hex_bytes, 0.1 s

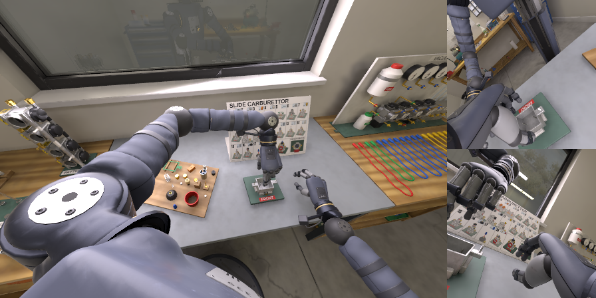R 315 562 327, -14 70 70, 8 -70 71, 23, tips 15 28 125, 24 66 125, 6 65 125, -10 40 66, -21 40 59. L 157 526 327, 1 100 0, -10 0 99, 44, tips 15 -5 125, 15 -85 125, 6 -43 74, -10 -40 66, -21 -40 59. Base. Head 32 48. Camera 633, 0 74 67, 100 0 0

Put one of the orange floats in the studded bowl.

800800800800800800C2F8008008008008008008008008008008008008008008008FF85481380A80A8B3B268007E3800800800800800800800800800800800800800800800800800800
